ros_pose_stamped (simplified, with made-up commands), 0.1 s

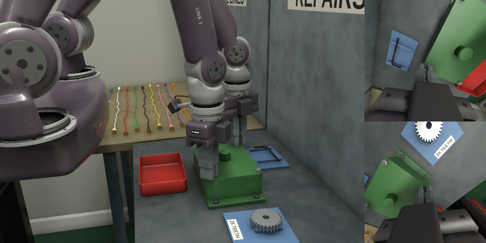R 356 -70 76, 0 -1 -100, -62 -78 1, 9. L 461 83 76, 1 0 -100, -97 -26 -1, 8. Base. Camera 239 -708 428, 10 93 -34, 99 -12 -6
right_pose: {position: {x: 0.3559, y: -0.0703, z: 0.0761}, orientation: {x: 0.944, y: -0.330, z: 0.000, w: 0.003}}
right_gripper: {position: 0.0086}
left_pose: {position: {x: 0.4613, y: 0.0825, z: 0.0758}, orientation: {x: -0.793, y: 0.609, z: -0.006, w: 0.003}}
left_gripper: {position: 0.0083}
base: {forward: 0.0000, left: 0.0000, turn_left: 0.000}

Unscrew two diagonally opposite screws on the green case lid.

right_pose: {position: {x: 0.3551, y: -0.0697, z: 0.0761}, orientation: {x: 0.997, y: -0.074, z: -0.004, w: 0.002}}
right_gripper: {position: 0.0004}
left_pose: {position: {x: 0.4597, y: 0.0835, z: 0.0759}, orientation: {x: -0.924, y: 0.383, z: -0.006, w: 0.000}}
left_gripper: {position: 0.0003}
base: {forward: -0.0002, left: 0.0001, turn_left: 0.000}
